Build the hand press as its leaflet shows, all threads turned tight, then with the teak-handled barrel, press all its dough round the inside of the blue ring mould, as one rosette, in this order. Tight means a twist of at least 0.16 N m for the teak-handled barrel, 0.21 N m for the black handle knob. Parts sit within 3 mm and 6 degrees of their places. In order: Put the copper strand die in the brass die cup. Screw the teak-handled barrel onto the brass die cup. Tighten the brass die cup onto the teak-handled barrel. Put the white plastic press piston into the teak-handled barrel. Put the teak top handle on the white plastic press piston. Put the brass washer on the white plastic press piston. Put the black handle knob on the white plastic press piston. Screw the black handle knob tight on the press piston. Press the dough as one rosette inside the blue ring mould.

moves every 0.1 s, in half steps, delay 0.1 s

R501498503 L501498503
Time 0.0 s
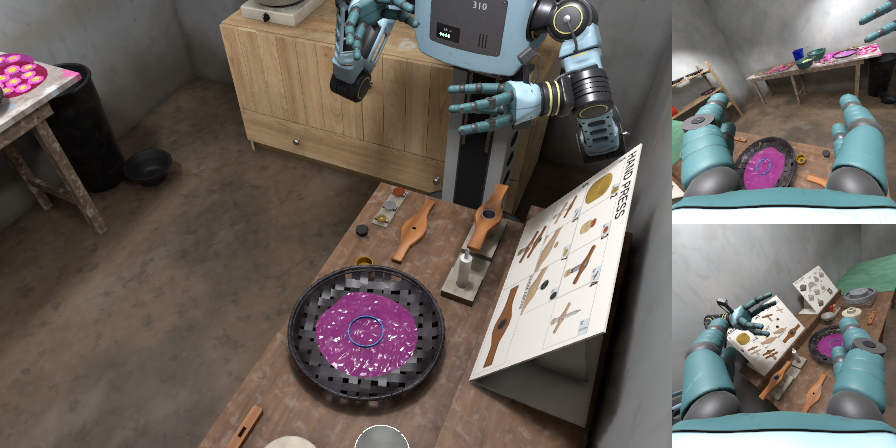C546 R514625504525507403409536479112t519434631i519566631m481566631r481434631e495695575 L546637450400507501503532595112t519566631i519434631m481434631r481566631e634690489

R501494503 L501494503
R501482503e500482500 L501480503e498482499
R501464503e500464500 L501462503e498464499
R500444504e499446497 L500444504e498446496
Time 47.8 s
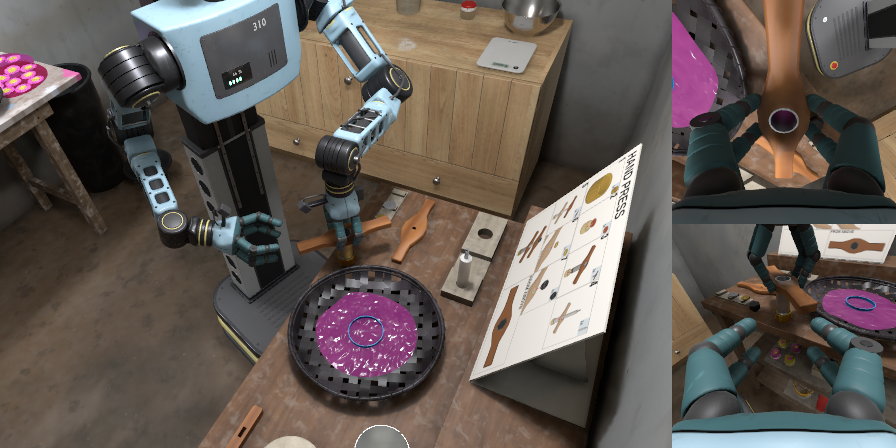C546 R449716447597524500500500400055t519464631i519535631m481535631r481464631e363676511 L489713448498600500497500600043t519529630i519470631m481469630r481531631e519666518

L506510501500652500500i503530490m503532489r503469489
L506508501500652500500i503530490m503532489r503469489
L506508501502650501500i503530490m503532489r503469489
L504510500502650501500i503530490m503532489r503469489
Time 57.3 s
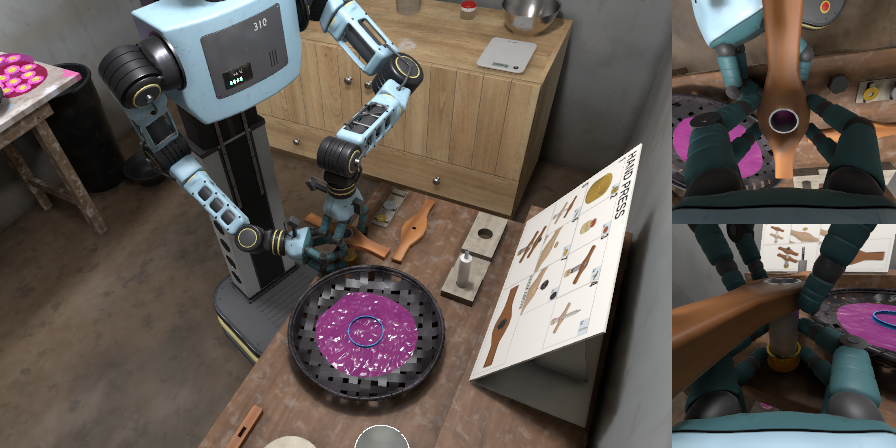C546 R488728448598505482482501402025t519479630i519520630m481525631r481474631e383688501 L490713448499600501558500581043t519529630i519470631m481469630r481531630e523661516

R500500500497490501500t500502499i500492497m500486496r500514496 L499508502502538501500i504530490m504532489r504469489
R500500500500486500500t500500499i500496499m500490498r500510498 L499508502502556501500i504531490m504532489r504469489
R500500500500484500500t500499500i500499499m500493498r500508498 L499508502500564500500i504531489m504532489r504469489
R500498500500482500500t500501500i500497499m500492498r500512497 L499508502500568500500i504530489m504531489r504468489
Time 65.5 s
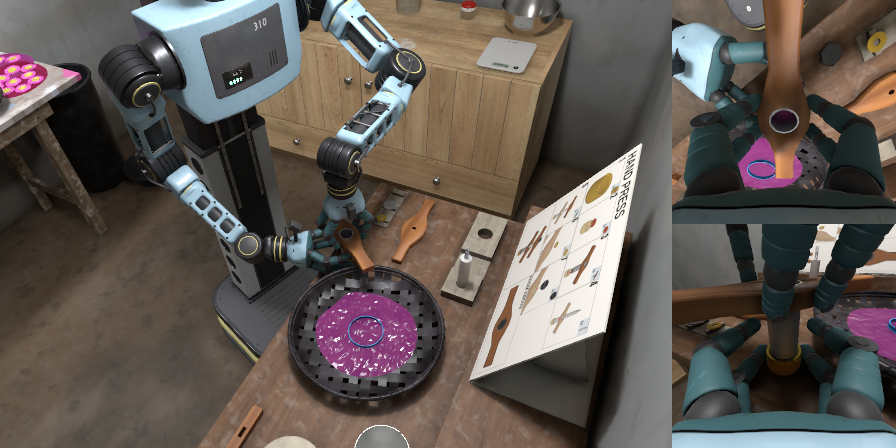C546 R489728447600505495495500400047t519468631i519532631m481526636r481474636e382690493 L490713448499600502591500541043t518530630i519470631m481469630r481531630e524658515

L502506504500506500500i503530489m503531489r503468489
L501508503500514500500i503530489m503531489r503468489
L501510503500526500500i503530489m503531489r503468489
L501510503500538500500i503530489m503531489r503468489
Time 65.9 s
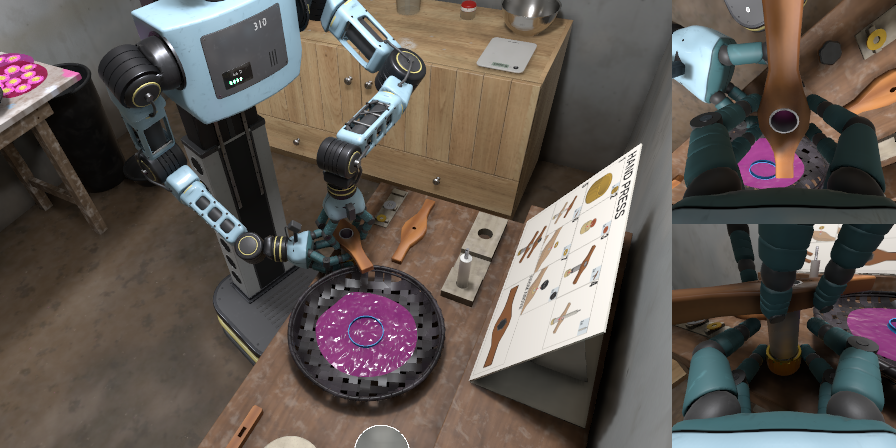C546 R489728447600505495495500400047t519468631i519532631m481526636r481474636e382690493 L490713448499600501593500536043t518530630i519470631m481469630r481531630e524658515

L502510501500546500500i503530489m503531489r503468489
L502510501500548500500i503530489m503531489r503468489
L502510501500544500500i503530489m503531489r503468489
L502510501500532500500i503530489m503531489r503468489
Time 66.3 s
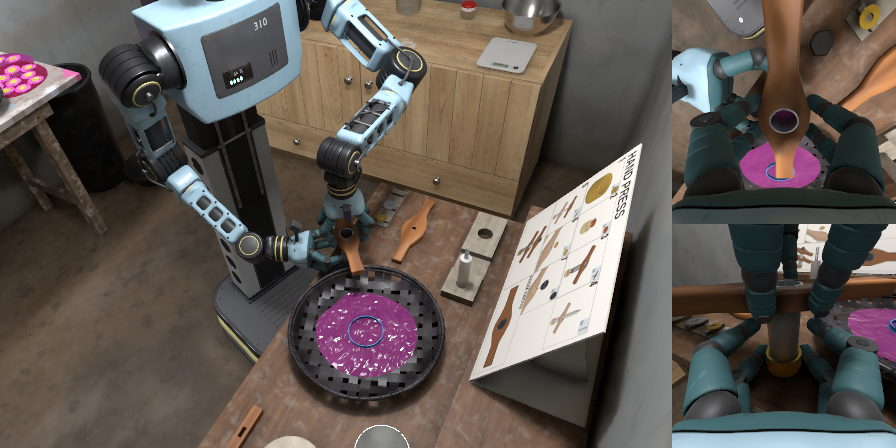C546 R490728447600505495495500400047t519468631i519532631m481525636r481474636e382690493 L490714448500600501599500512043t518530630i519470631m481469630r481531630e525656515

Li503530489m503531489r503468489
Li503530489m503531489r503468489
Li503530489m503531489r503468489
Li503530489m503531489r503468489
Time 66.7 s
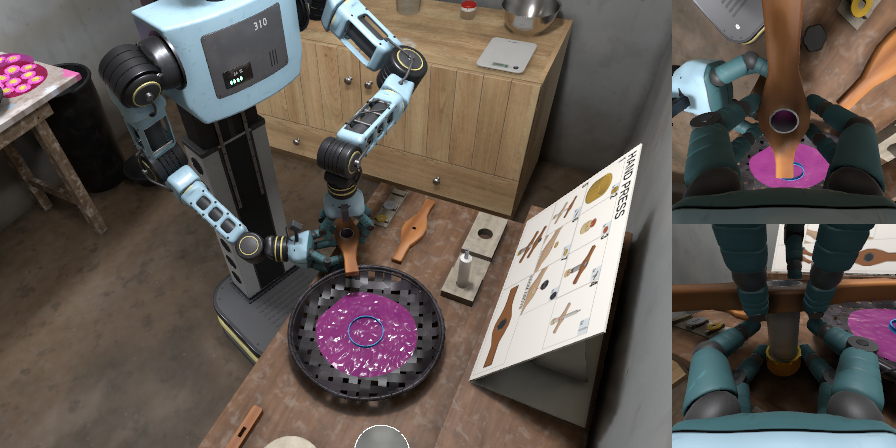C546 R490728447600505495495500400047t519468631i519532631m481525636r481474636e382690493 L490714448500600501600500507043t518530630i519470631m481469630r481531630e525656515

Li503530489m503531489r503468489
Rm500489498r500512498 Li503530489m503531489r503468489
R497500501497498501500m500496499r500504499 L499504502i503530489m503531489r503468489
Rt500499500i500501500m500501500r500499500 L499498502i503530489m503531489r503468489
R497500501500498500500t500496500i500504500m500503499r500497499 L497496501i503530489m503531489r503468489
R497500501504500500500t500494500i500506500m500505499r500495499 Li503530489m503531489r503468489
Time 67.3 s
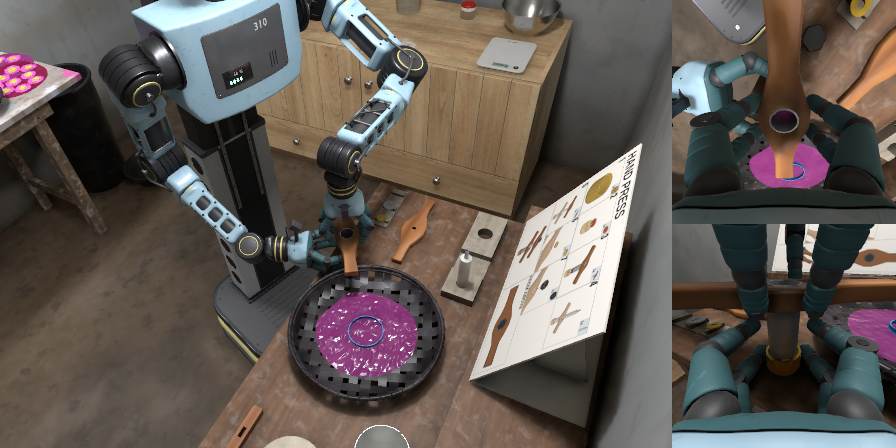C546 R489728447600505495495499400049t519467631i519532631m481527636r481472636e382690493 L490713448500600502600500507043t518530630i519470631m481469630r481531630e525656515

R497500501503500499500t500493500i500508500m500515496r500487495 Li503530489m503531489r503468489
R493498503500500500500t500498500i500503500m500511496r500489495 Li503530489m503531489r503468489
R467498504498502499500t500503500i500498500m500506497r500495496 Li503530489m503531489r503468489
R438498506i500496500m500499498r500501498 Li503530489m503531489r503468489
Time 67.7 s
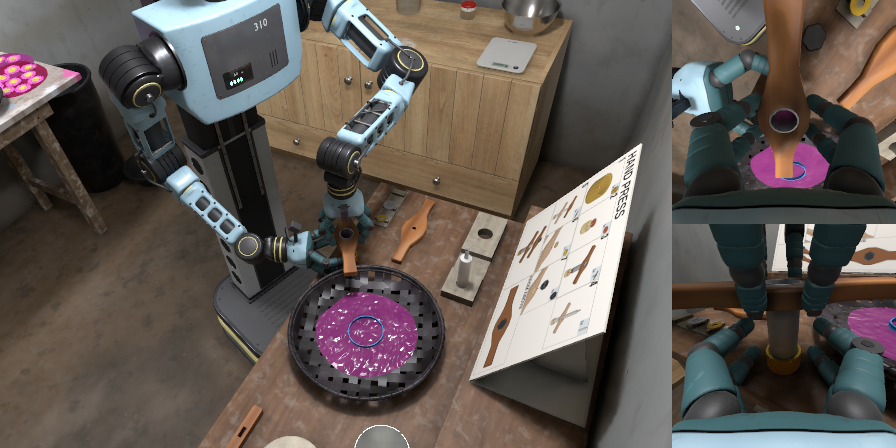C546 R488728447600505495495500400059t519463631i519538631m481538632r481462632e381690494 L490713448500600502600500506043t518530630i519470631m481469630r481531630e525656515

R418500508498504499500m500497499r500504499 Li503530489m503531489r503468489
R415500509 L499496502500496500500i503530489m503531489r503468489
R436500508500504500500 L499494502500480500500i503530489m503531489r503468489
R464500506500502500500m500499500 L502494501500462500500i503530489m503531489r503468489
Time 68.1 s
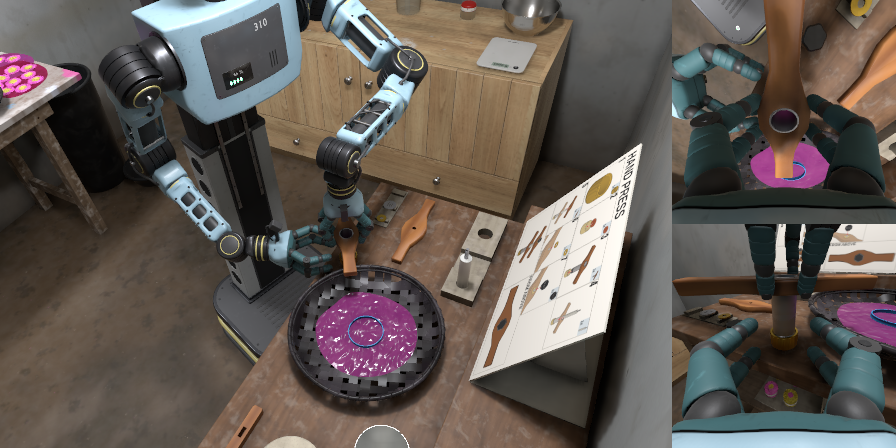C546 R476728448600505493493500400053t519466631i519535631m481535631r481465631e373686498 L490713448500600502600500509043t518530630i519470631m481469630r481531630e525656515

Rr500501500 L501496503500448500500i503530489m503531489r503468489
L501500503500444500500i503530489m503531489r503468489
L499500502500458500500i503530489m503531489r503468489
L499500502i503530489m503531489r503468489
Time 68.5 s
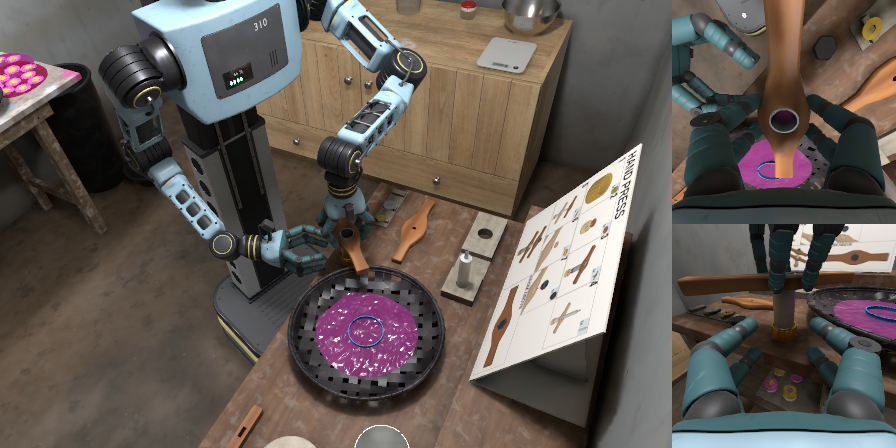C546 R474728449600505493493500400053t519466631i519535631m481535631r481466631e372686499 L490713448499600502593500536043t518530630i519470631m481469630r481531630e524658516

L499498502500490500500i503530489m503531489r503468489
Li503530489m503531489r503468489
Li503530489m503531489r503468489
Li503530489m503531489r503468489
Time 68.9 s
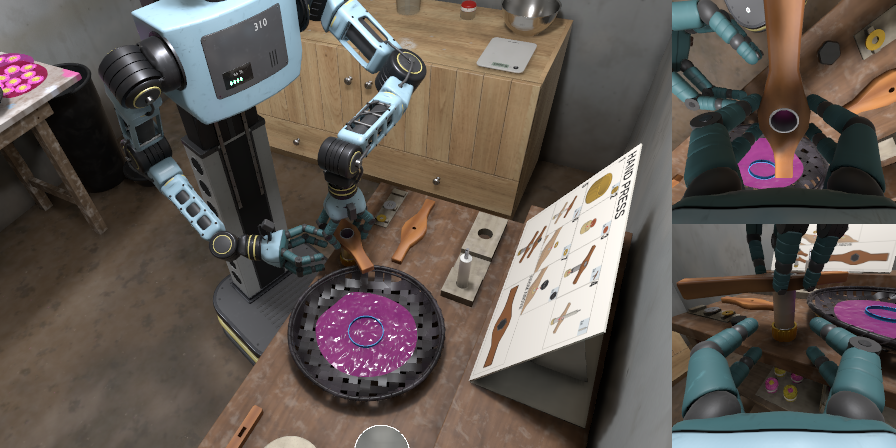C546 R474728449600505493493500400053t519466631i519535631m481535631r481466631e372686499 L490713448499600502592500540043t518530630i519470631m481469630r481531630e524658516

Li503530489m503531489r503468489
Li503530490m503531490r503468489
Li503530490m503531490r503468489
Li503530489m503531489r503468489
Li503530489m503532489r503468489
R498498503 Li503530489m503532489r503468489
Li503530489m503532489r503468489
Li503530489m503532489r503468489
Li503530489m503532489r503468489
Li503530489m503532489r503468489
Li503530489m503532489r503468489
Li503530489m503532489r503468489
Rt500498500i500502500m500502500r500498500 L499500502t500490498i501516496m501517496r501483496
R499500502503500499500 L499500502500502500500t500500499i500501500m500501500r500500499
L499498502t500502500i500498500m500498500r500502500
R500500500500500500500 L499498502500500500500t500504500i500496500m500496500r500504500
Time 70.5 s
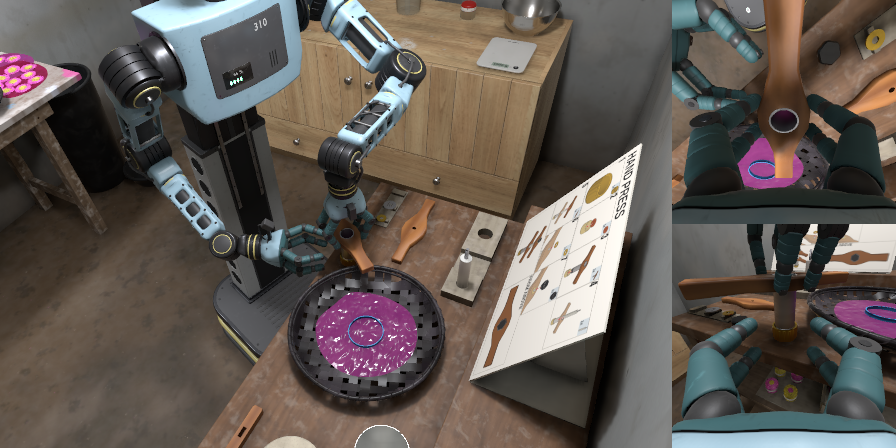C546 R474728449600505493493501400055t519464631i519536631m481536631r481464631e372686499 L490713448499600502592500539046t519531630i519469631m481468631r481532630e524658516

R493492493498492499500 L499488502500498500500t500508500i500491500m500492500r500508500
R481478481498478499500 L499470502t500509500i500491500m500491500r500508500e509484496
R472462464499458495500 L507454500502490501500t500506500i500494500m500495500r500505500
R467448450500438493500 L523444493507476504500t500502500
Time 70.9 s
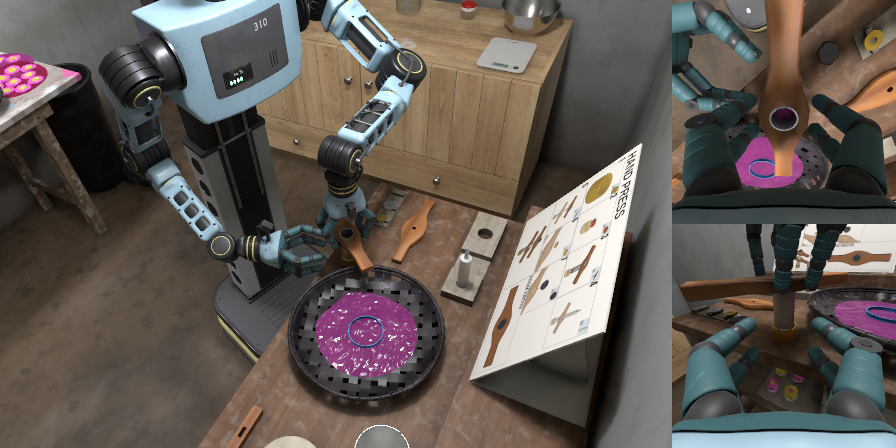C546 R472726447600505499499500400056t519464631i519536631m481536631r481464631e369687493 L490711448499600502592500540062t519539630i519461631m481460631r481539630e525656515

R468442441500432493500 L542448486514452508500t500500501r500500501
R475442445501438494500 L563458477519428514500
R484454457500456496500 L576470476522408518500
R491470476501474498500e503496434 L582476477523396523500
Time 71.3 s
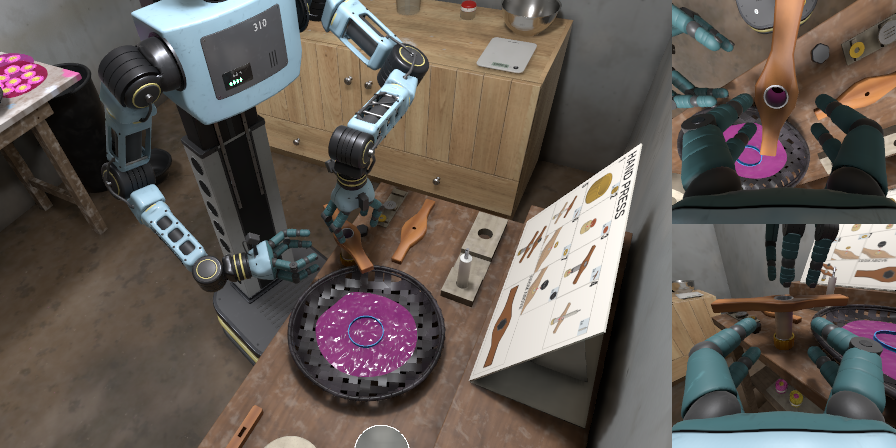C546 R468717440594501533533500405056t519464631i519536631m481536631r481464631e367689471 L497703445493599508577501563064t519540631i519460631m481460631r481540631e525653513

L580482481519392526500
L576484483515390530500
L571488483511390532500
L571492483505390534500
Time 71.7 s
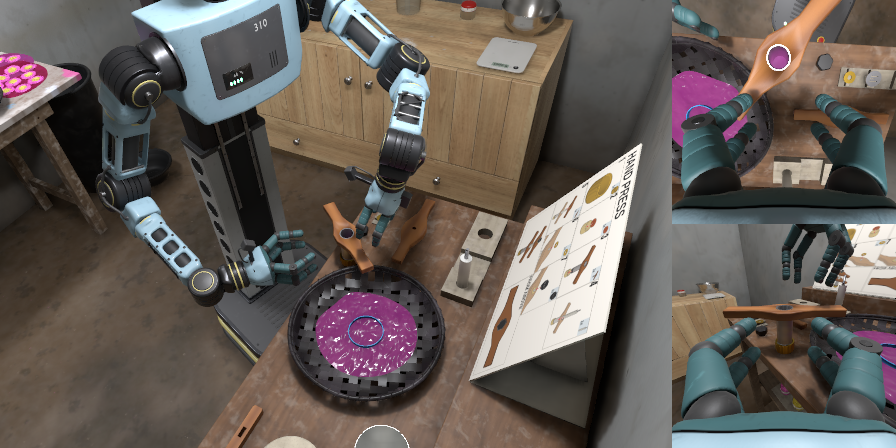C546 R467715437592500540540500408056t519464631i519536631m481536631r481464631e367688467 L509700441472596508528500596064t519540631i519460631m481460631r481540631e526653514

L570494484501390533500
L569494486494390534500e529528560
L568494488487390532500e529536576
L567494487484390530500e525542586
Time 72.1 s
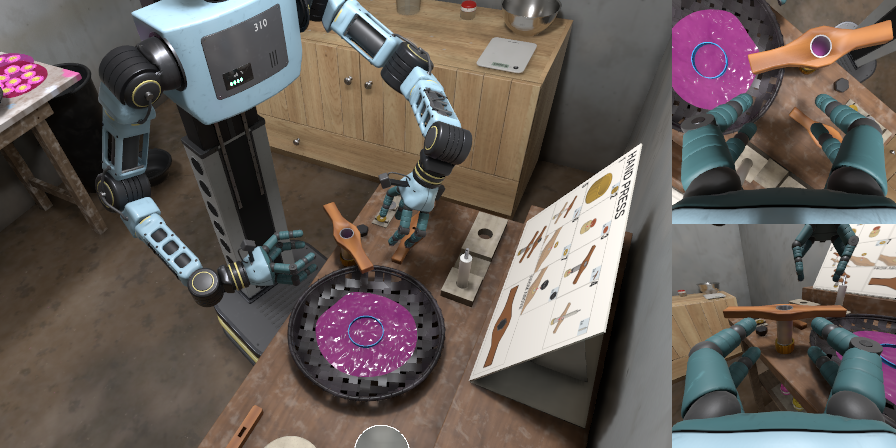C546 R467715437592500540540500408056t519464631i519536631m481536631r481464631e367688467 L521699437455588482462499592064t519540631i519460631m481460631r481540631e530657522

L565494486479390527500
L563496485475390525500
L566496484471388520500
L567498482467388515500
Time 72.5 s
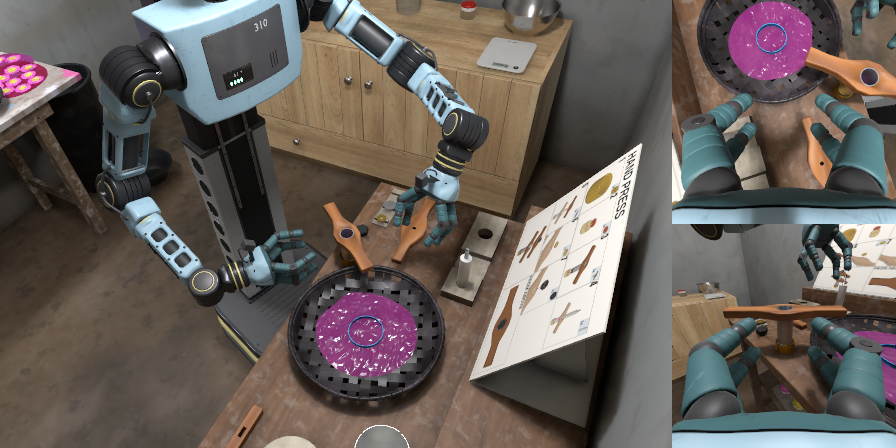C546 R467715438592500540540500408056t519464631i519536631m481536631r481464631e367688467 L530699434463579451420499560064t519540631i519460631m481460631r481540631e532665536

L570500477466390510500
L575502473463392503500
L572504471465402500500
L560510471470418496500
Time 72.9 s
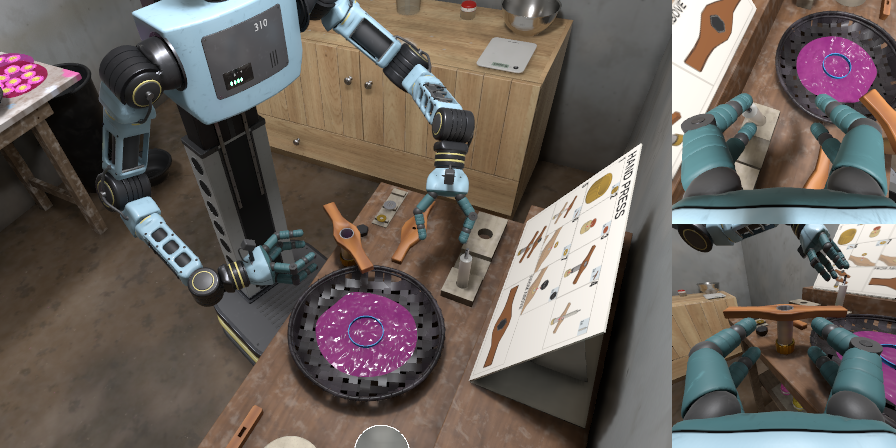C546 R467715438592500540540500408056t519464631i519536631m481536631r481464631e367688467 L543699429497567426400499503064t519540631i519460631m481460631r481540631e528672545

L543510475477440495500
hold
hold
L501502498
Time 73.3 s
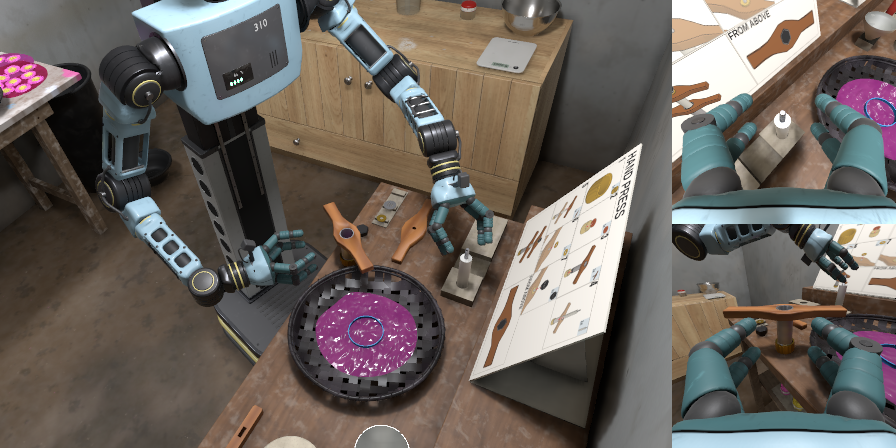C546 R467715437592500540540500408056t519464631i519536631m481536631r481464631e367688467 L551700425522558422404499472064t519540631i519460631m481460631r481540631e523677543

hold
hold
hold
hold
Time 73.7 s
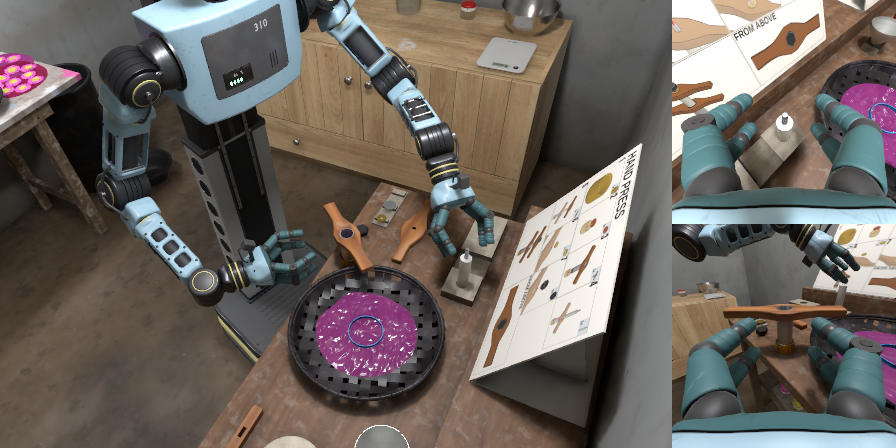C546 R467715438592500540540500408056t519464631i519536631m481536631r481464631e367688467 L551701425523557422404500471064t519540631i519460631m481460631r481540631e522677543

hold
hold
L497498501
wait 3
L500514496500498500500t500494500i500506501m500506501r500495500
L503530488t500488500i500512501m500512501r500489500
L503540483t500488500i500512500m500512500r500488500
